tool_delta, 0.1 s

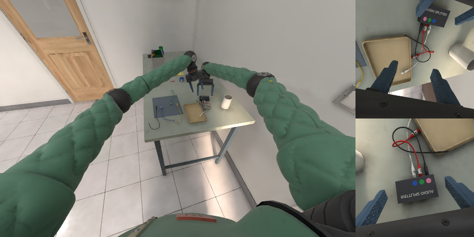R 225 571 830, -2 82 -58, -100 0 3, 106. L 141 467 746, 33 93 -18, 94 -34 -3, 61. Camera 620, 0 72 69, 100 0 0

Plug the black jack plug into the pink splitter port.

R509502456500500500500 L500499500500500500500
